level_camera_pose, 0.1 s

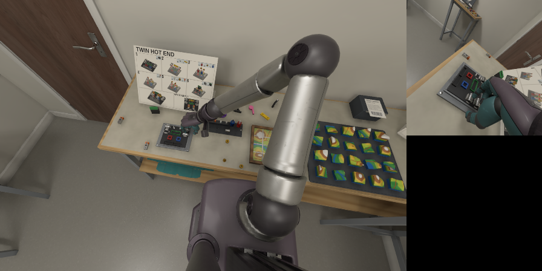R -65 738 408, -2 100 0, -98 -2 18, 19, tips 15 24 125, 15 73 127, 7 43 74, -10 40 66, -22 40 59. Base. Camera 789, 0 88 47, 100 0 0
R484684352498600500402498518019t500500500i500500500m500500500r500500500l500500500 B500500500

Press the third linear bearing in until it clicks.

R491679353499600500401499517019i500498499l500500499
